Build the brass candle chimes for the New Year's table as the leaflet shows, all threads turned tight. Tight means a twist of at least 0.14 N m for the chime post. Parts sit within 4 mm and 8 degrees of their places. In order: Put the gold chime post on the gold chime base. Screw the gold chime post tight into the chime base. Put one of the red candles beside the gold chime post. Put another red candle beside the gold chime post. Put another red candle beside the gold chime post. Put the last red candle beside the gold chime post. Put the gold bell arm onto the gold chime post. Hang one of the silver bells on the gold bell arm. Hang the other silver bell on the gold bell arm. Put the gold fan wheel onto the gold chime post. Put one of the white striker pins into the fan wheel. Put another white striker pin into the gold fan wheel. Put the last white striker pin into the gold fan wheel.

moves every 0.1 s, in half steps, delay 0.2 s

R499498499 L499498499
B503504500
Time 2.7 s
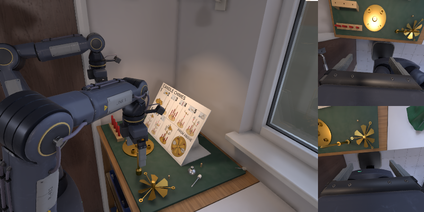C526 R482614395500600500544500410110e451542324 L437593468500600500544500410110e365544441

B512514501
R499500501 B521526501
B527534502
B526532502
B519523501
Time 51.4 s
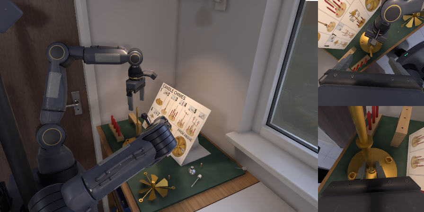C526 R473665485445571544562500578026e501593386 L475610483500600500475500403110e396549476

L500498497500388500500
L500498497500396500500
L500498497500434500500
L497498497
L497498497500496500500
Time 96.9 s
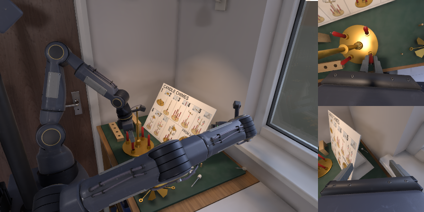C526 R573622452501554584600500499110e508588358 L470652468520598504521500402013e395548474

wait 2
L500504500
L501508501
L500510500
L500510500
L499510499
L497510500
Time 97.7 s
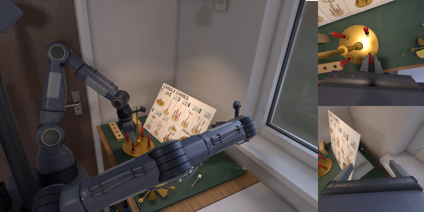C526 R573622452501554584600500499110e508588358 L470653469520598504521500402013e396549475

L499512499
L499512499
L499510499
L497510500
L497510500
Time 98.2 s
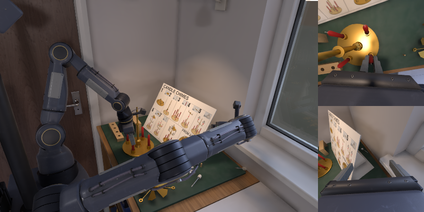C526 R573622452501554584600500499110e508588358 L470657469520598504521500402013e399549476

L499508499
L499504499
hold
hold
L499498499
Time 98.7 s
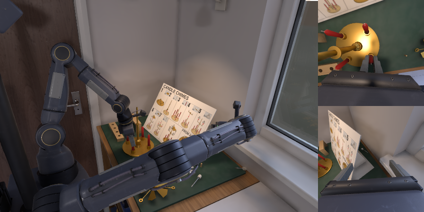C526 R573622452501554584600500499110e508588358 L470659469520598505521500402013e400550476

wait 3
L497500500500500500512
hold
hold
L500498500
hold
L499498499
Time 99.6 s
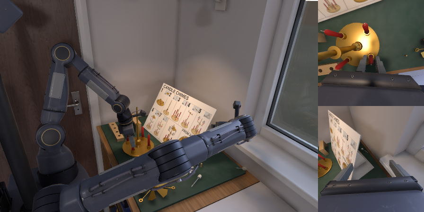C526 R573622452501554584600500499110e508588358 L470659469520598504521500402025e400550476

hold
hold
hold
hold
hold
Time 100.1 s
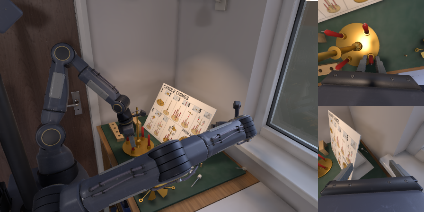C526 R573622452501554584600500499110e508588358 L470659469520598504521500402025e400550476

hold
hold
R497498500501500501460 L499496499
R494502500506498503460 L496482499
R490506501513496507460 L493464499501498499507
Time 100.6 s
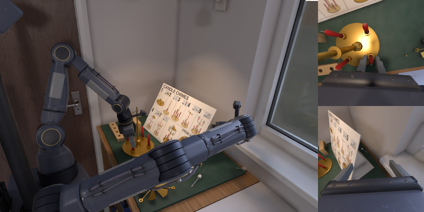C526 R573622452501554584600500499110e508588358 L470659469520598504521500402025e400550476

R484512501520494514500 L486438506503496494500
R479514501525492517500 L479422513503494489500
R476516501528490520460 L469434525504488482500
R477516500531490523465 L462454538507482473500
R477518500531490525500 L462466550510478470500
